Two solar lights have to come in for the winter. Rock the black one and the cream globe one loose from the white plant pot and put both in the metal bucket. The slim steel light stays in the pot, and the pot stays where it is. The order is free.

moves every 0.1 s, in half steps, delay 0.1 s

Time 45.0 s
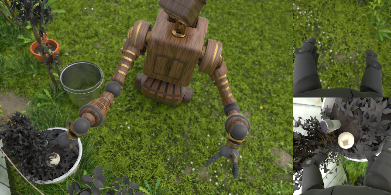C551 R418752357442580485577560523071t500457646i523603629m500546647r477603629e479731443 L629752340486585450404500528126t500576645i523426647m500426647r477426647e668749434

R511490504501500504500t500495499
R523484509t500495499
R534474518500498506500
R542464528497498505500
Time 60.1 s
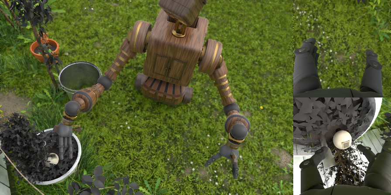C551 R413761362467569436568470433078t500452645i523602629m500547647r477598633e462752473 L629752340486585450404500528126t500576645i523426647m500426647r477426647e668750434

R496508493
R494514487
R492518481
R490518479
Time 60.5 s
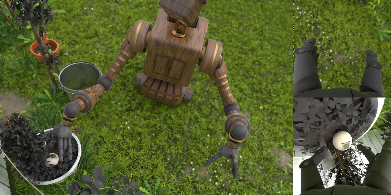C551 R412764360467569436568470433078t500452645i523602629m500547647r477598633e463751471 L629752340486585450404500528126t500576645i523426647m500426647r477426647e668750434

R492518481
R493516485t500498500
R495510491
Rm500499500
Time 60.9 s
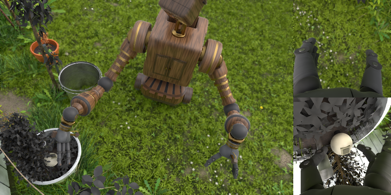C551 R411767356467569436568470433080t500451645i523602629m500548646r477598633e464750468 L629752340486585450404500528126t500576645i523426647m500426647r477426647e668750434

R499502498t500499500m500498500
hold
hold
R499502498
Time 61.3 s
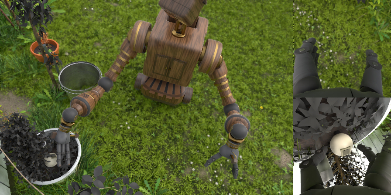C551 R410768355467569436568470433080t500450645i523602629m500548646r477598633e464750468 L629752340486585450404500528126t500576645i523426647m500426647r477426647e668750434

R497504497t500502500i500499500m500495500
R496506495t500506500i500495504m500490500r500502498
R496508495t500507500i500494505m500489500r500498502
R496508495t500505500i500494505m500491500r500496503
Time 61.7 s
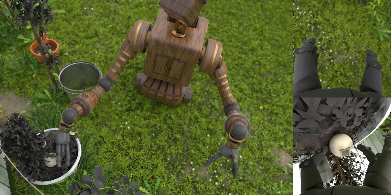C551 R410769354467569436568470433073t500454645i523599632m500545646r477596635e464749467 L629752340486585450404500528126t500576645i523426647m500426647r477426647e668750434

R496506495t500501500i500494505m500495500
R495508497t500498500i500493505m500497501r500499501
Ri500494504m500499501r500499500
Rt500498500i500498501m500500501r500500499
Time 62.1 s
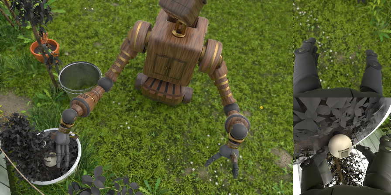C551 R410769354468569435568469434073t500455645i523593637m500545646r477594636e464749467 L629752340486585450404500528126t500576645i523426647m500426647r477426647e668750434

R496506498t500498500i500502499r500502498
Rt500497500i500505497m500499500r500503498
R496506498i500505496r500504498
R495506497i500504497r500503498
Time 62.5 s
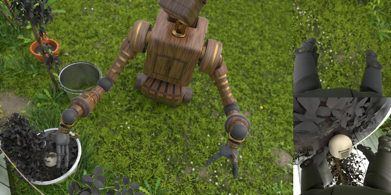C551 R410769354468569435568469434077t500453645i523594636m500548646r477596635e464749467 L629752340486585450404500528126t500576645i523426647m500426647r477426647e668750434

R496508495i500504497m500498501r500502498
R496508495r500502498
R495506497m500495501
Rt500503500i500499501m500489501r500499501
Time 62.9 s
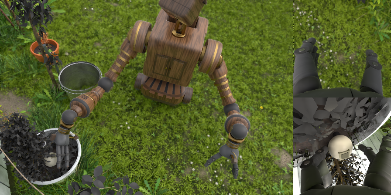C551 R410770353468569435568469434082t500452645i523599633m500551646r477598633e464749467 L629752340486585450404500528126t500576645i523426647m500426647r477426647e668750434

Rt500505500i500498502m500487500r500495504
Rr500494505
hold
R493506498
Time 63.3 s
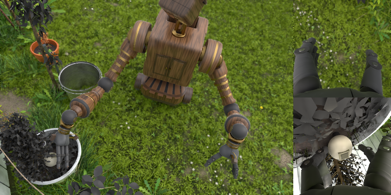C551 R410770353468569435568469434079t500454645i523597634m500551646r477594636e464749467 L629752340486585450404500528126t500576645i523426647m500426647r477426647e668750434

R492508496
R492510496r500501499
R489510496
hold
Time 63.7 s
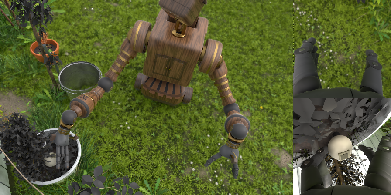C551 R410770353468569435569469434080t500454645i523597634m500551645r477593637e464749467 L629752340485585450404500528126t500576645i523426647m500426647r477426647e668750434

Ri500501499
Rr500501499
Rr500501499
hold
Ri500499501r500501499
hold
R492506499
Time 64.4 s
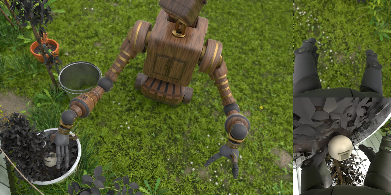C551 R410770353469569435569469435080t500454645i523597634m500551645r477595635e464749467 L629752340485585450404500528126t500576645i523426647m500426647r477426647e668750434

R494502502i500501499
R495498507502502499500
R496494511499500496500
R496494514494496490500r500499501
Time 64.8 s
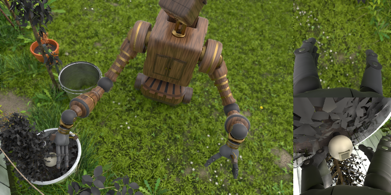C551 R410769354470569434569468435075t500456645i523596635m500548646r477595635e463749468 L629752340486585450404500528126t500576645i523426647m500426647r477426647e668750434

R495496512493490485500i500502499
R494502508493488485500t500504500m500491500r500498502
R495504504494490487500i500501499m500493500r500498502
R496506501495496491500t500502500i500502499m500496500r500501500
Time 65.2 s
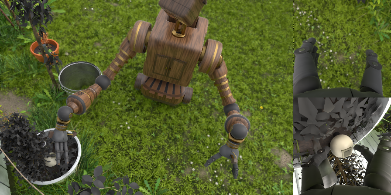C551 R409769356482568429569458442062t500459645i523597634m500539646r477594636e458748471 L629752340486585450404500528126t500576645i523426647m500426647r477426647e668750434

R496506498497498497500t500497500i500504497m500503501r500503498
Rt500495500i500505496m500506501r500507494
Rt500494500m500507501r500508493
Rt500495500m500505500r500508493
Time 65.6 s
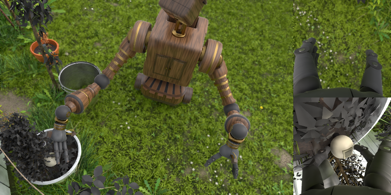C551 R409770356483568428569456443069t500456645i523601631m500543647r477599633e458748472 L629752340486585450404500528126t500576645i523426647m500426647r477426647e668750434

Rt500496499i500502498m500504499r500507494
R499500498499500498500t500496499r500502498
R499502498493498498500
R496506498489498496500m500499500
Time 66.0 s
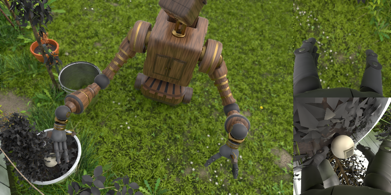C551 R409770355484566427569455444077t500452645i523601631m500547646r477602629e458748472 L629752340486585450404500528126t500576645i523426647m500426647r477426647e668750434

R496506498492498496500t500503500i500501499m500495500r500499500
Rt500507500i500499500m500489500r500498501
R498502501t500507500i500498502r500497502
Ri500498502r500498501
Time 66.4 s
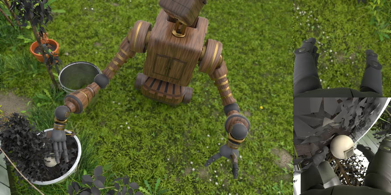C551 R409770355485564425569452446070t500456645i523599633m500543646r477598633e457748473 L629752340486585450404500528126t500576645i523426647m500426647r477426647e668750434

R498504501497500500500t500503500i500498501r500499501
R497506500492500496500t500501500i500497502m500496500r500499500
R496508498488500495500t500499500m500498500
R496508498t500498500i500496503m500500501r500501499
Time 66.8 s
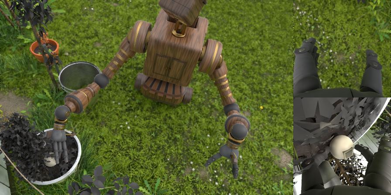C551 R408770355486561422568449448066t500458645i523595635m500541646r477594637e457749475 L629752340486585450404500528126t500576645i523426647m500426647r477426647e668750434

R497506497496500498500i500497502m500501500r500498501
Rt500498500i500499500m500501500r500499500
Rt500498500i500502498m500501500r500501499
Rt500501500i500505497m500497500r500504497
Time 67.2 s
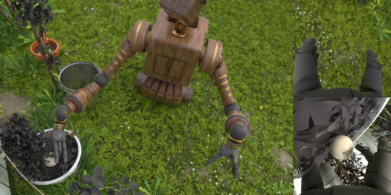C551 R408770355487560421568447449070t500456645i523593637m500544646r477593637e457749475 L629752340486585450404500528126t500576645i523426647m500426647r477426647e668750434

R498504501t500503500i500504498m500493500
Rt500506500i500501499m500490500r500502499
Ri500501499
hold
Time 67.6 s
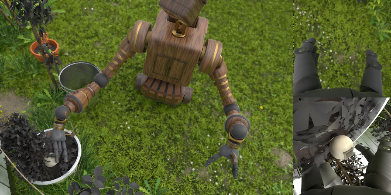C551 R408770355487560421568447449068t500458645i523596635m500543646r477597634e457749475 L629752340486585450404500528126t500576645i523426647m500426647r477426647e668750434

Ri500500499
hold
R499504498
hold
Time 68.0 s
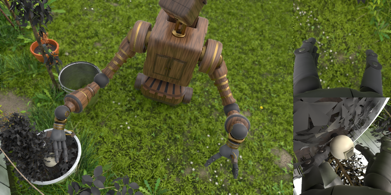C551 R408770355487559421568447449067t500458645i523596634m500543647r477596634e457749475 L629752340486585450404500528126t500576645i523426647m500426647r477426647e668750434

hold
R500502500
R502500499
R504500499
R504498499
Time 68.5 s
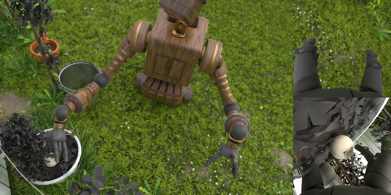C551 R409770355487560421568447449065t500458645i523596634m500541647r477596634e457750475 L629752340486585450404500528126t500576645i523426647m500426647r477426647e668750434

Rt500507499i500501500m500491499
hold
hold
hold
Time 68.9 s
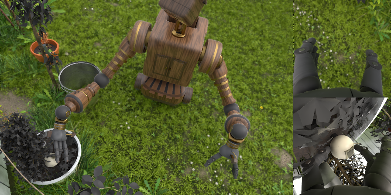C551 R409770355487560421568447449062t500460645i523597634m500539647r477596634e457750475 L629752340486585450404500528126t500576645i523426647m500426647r477426647e668750434

R498500504494500500500i500499501r500499500
R499500508487500500500
R499500508489500499500t500506499m500492499
R497500505495500497500
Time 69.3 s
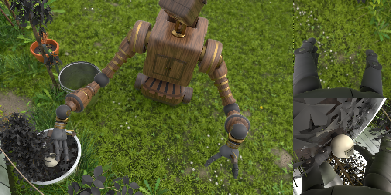C551 R409769356487555417568444453057t500462644i523596634m500537646r477595635e457751478 L629752340485585450404500528126t500576645i523426647m500426647r477426647e668749434

R496500498503500495500t500507499m500491499
R496498493512500495500t500508500i500498501m500490499r500499501
R498492488513500497500t500508499i500497502m500488498
R496494493509502498500t500506500m500492500r500498502
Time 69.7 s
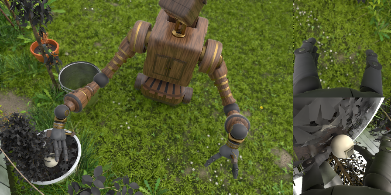C551 R409769355490561421567446449056t500463645i523594636m500536646r477595635e456748475 L629752340486585450404500528126t500576645i523426647m500426647r477426647e668750434

R496496498497502500500
R498498504487502500500m500492500r500499501
R499498508486502502500i500501500m500491499
R502498509488500502500i500501500m500490498
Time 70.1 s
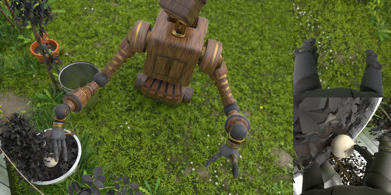C551 R409768356488555418567444452056t500463645i523595636m500537647r477594636e456750478 L629752340486585450404500528126t500576645i523426647m500426647r477426647e668750434

R501496502497500500500t500507499i500498501m500489498r500499501
R499494496506500498500t500508499i500500499m500488498r500497502
R500492500500500500500t500509499i500500499m500487498r500496503
R502490506491500502500t500510498i500496503m500485497r500496503
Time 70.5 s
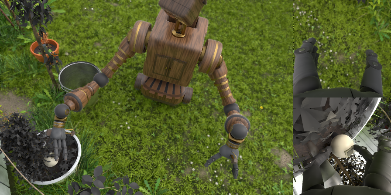C551 R409767356488556418568444452048t500466645i523593636m500531646r477591638e456750478 L629752340486585450404500528126t500576645i523426647m500426647r477426647e668750434

R503494510490500501500t500511498m500488498r500495503
R502492509493500501500i500493504m500492499
R500502500500500500500t500506500i500495503m500499501
Rr500498501
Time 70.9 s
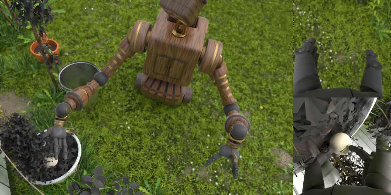C551 R409766357488554417568443454038t500470644i523587641m500525645r477587641e455751480 L629752340485585450404500528126t500576645i523426647m500426647r477426647e668749434

Ri500498501m500498500r500498501
Rt500506499
hold
Rt500505499m500499500
Rt500504499i500501499m500501500r500501500 L500494500
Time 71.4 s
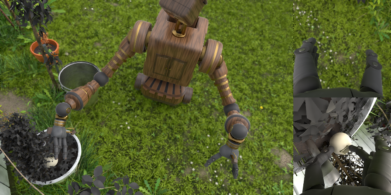C551 R409766357488554417568443454038t500469645i523585642m500525646r477585641e455751480 L629752340485585450404500528126t500576645i523426647m500426647r477426647e668750434

Rt500503499i500503498m500502500r500503498e503494500 L500488500e500490500
Ri500506497m500503501r500505497e504486502 L497480500e500482500
R500502500t500502500i500507496r500506496e506480500 L498476501e498476501
Rt500501500i500507496r500507495e506478500 L500474500e500472500
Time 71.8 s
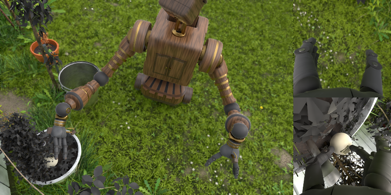C551 R409766357488554417568443454040t500470645i523590639m500528646r477589639e456749480 L629749340486585450404500528126t500576645i523426647m500426647r477426647e668746434

Ri500506496m500501500r500507495e508474501 L500468500e500468500
Ri500506496r500506496e508470501 L500464500e500464500
Rt500500501i500504497r500505497e509468498 L500462500e500460500
Rt500499500i500503497r500503498e509466498 L500460500e500460500
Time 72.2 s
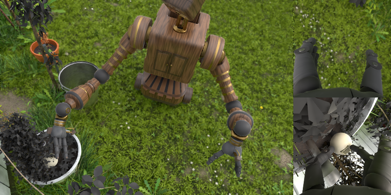C551 R409766357488554417568443454041t500470645i523597634m500529646r477597634e457742480 L629742340486585450404500528126t500576645i523426647m500426647r477426647e668738434

Ri500503497m500501500r500502498e509466498 L500460500e500460500
Rr500502498e507464496 L500460500e500460500
Ri500506495r500503497e509464495 L500462500e501460502
Rt500501500e508466494 L500464500e501464502
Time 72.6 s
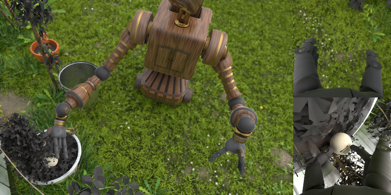C551 R409766357488554416568443454042t500469645i523596635m500529646r477597634e459734479 L629733340486585450404500528126t500576645i523426647m500426647r477426647e668729434

Re506470495 L500470500e500468500
Re506474495 L500474500e500474500
R500500500e505480496 L500480500e500480500
Re502486496 L500486500e500486500
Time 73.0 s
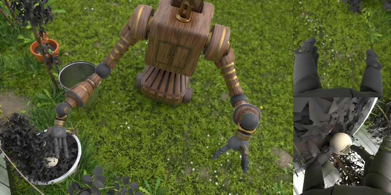C551 R409766357488554417568443454042t500470645i523601631m500530646r477597634e460728479 L629726340486585450404500528126t500576645i523426647m500426647r477426647e668723434

L500492500
hold
hold
Rr500502498
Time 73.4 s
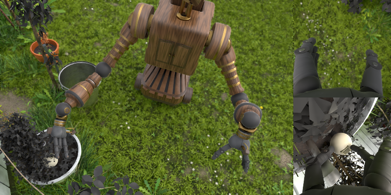C551 R409766357488554417568443454042t500470645i523601631m500530646r477597634e460728478 L629725340486585450404500528126t500576645i523426647m500426647r477426647e668723434

Rr500501500
Rt500498500m500502500
Rt500497500m500503500r500501499
Rt500495500m500505500r500500501
Rt500491500m500508500r500501499
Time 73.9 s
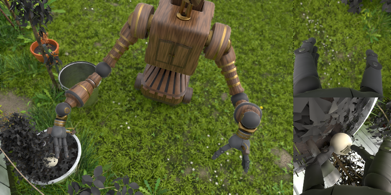C551 R409766357488554417568443454046t500468645i523601631m500532646r477597634e460728478 L629725340486585450404500528126t500576645i523426647m500426647r477426647e668723434

Rt500490500i500501499m500509500r500503497
Rt500490500m500509501r500504497
R500498500t500492500m500508501r500507494
Ri500502498
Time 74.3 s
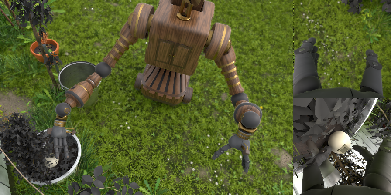C551 R409766357488554416568443454061t500460645i523600631m500539646r477597634e461727478 L629725340486585450404500528126t500576645i523426647m500426647r477426647e668723434

R500500500501502502500t500494500m500506500r500504496
R500500500503504503500i500503497m500505500
R502504496504506505500t500491499m500511499r500501499
R502506493506508508500t500491499
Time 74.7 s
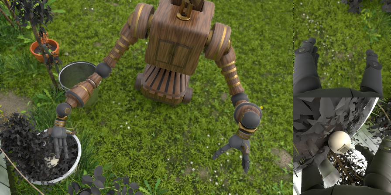C551 R409766356485554417568445452071t500455645i523600631m500543647r477600632e462728478 L629725340486585450404500528126t500576645i523426647m500426647r477426647e668723434

R502508493508508506500t500492499m500510499r500503498
R501508492505508506500r500503497
R501510489505506506500t500496500m500507500r500502499
R501512486505506503500t500498500m500506500
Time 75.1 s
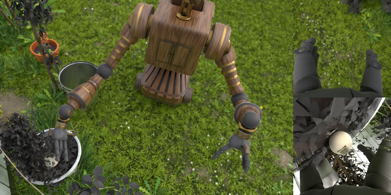C551 R409768355478557421568451445083t500447644i523600631m500548646r477605627e464728475 L629725340486585450404500528126t500576645i523426647m500426647r477426647e668723434

R501514486504504502500t500499500
R500516484504504502500t500501500r500498502
R500516484t500504501i500502498m500497501r500495505
R498518486t500508501i500499500m500491501r500492508
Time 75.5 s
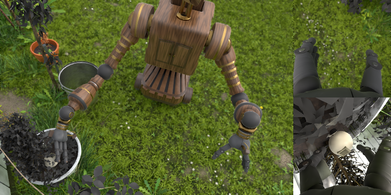C551 R408768354477556421568452445080t500448645i523600631m500545646r477608623e464727474 L629725340485585450404500528126t500576645i523426647m500426647r477426647e668722434

Ri500496503
Rt500504500i500495504m500496500r500492508 L497500500
R500520494t500500499m500501500r500492508
Ri500501499m500503500 L499500498
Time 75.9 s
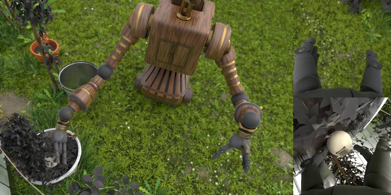C551 R408768353477556421568451446067t500454645i523594636m500538646r477607625e464727473 L629725340485585450404500528126t500576645i523426647m500426647r477426647e668723434

Rt500498500i500503498m500505501
R500516497508502501500r500493506
R501510504507500496500i500504497m500506500r500494506
R503506510506496495500t500501500m500506500r500495505
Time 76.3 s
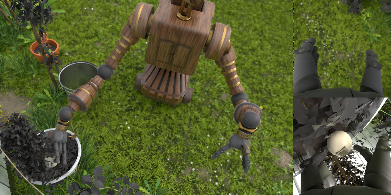C551 R409768353479557421568450446069t500452645i523596635m500539647r477606625e464726473 L629725340486585450404500528126t500576645i523426647m500426647r477426647e668723434

R502506514504494492500i500507494r500496504
R502508512502492490500t500502500i500504496
R502510506502492493500i500504496m500504501
R501512502499496496500r500501499 L500500500
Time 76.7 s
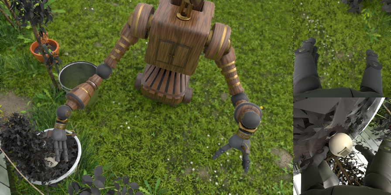C551 R409769355487559421568447449071t500454645i523600631m500543646r477603629e461725474 L629725340486585450404500528126t500576645i523426647m500426647r477426647e668723434

R499512498500498497500t500501500r500501499
Rm500503500
hold
Rt500500499m500504500
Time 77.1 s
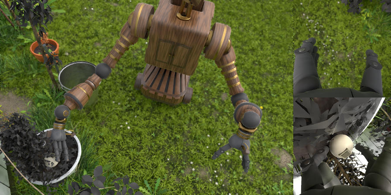C551 R409770355488560421567446450071t500455645i523602629m500543647r477604628e461724473 L629725340485585450404500528126t500576645i523426647m500426647r477426647e668723434

Rt500505500m500501500r500499501
Rm500499500
Rt500505500
R500508500t500505500
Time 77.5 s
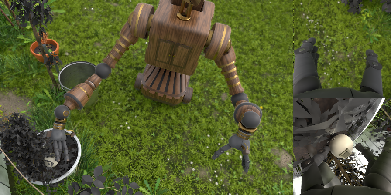C551 R409770355488560421567446450066t500459645i523602629m500543646r477603629e461724473 L629725340486585450404500528126t500576645i523426647m500426647r477426647e668723434

Rt500505500
R501506502m500491500
Rt500504499i500497503m500490499r500498502
Rt500504499m500491500r500497503
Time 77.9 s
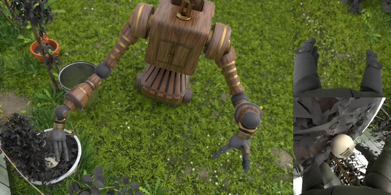C551 R409770355488560421567446449059t500462645i523602630m500538646r477603629e461724473 L629725340486585450404500528126t500576645i523426647m500426647r477426647e668723434

Rt500507499i500496504m500494500
Ri500496504r500497502
Ri500497502r500498502
R500504500498500501500i500499500r500498502
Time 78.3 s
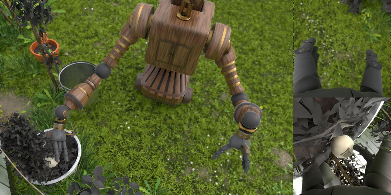C551 R409770355488560421567446449057t500462645i523598633m500537646r477600632e461724473 L629725340486585450404500528126t500576645i523426647m500426647r477426647e668723434

R503500500497502503500i500499500r500496503
R503496500494502502500i500498501r500498501
R503492500493502504500i500498502
R502486499493504504500i500498502
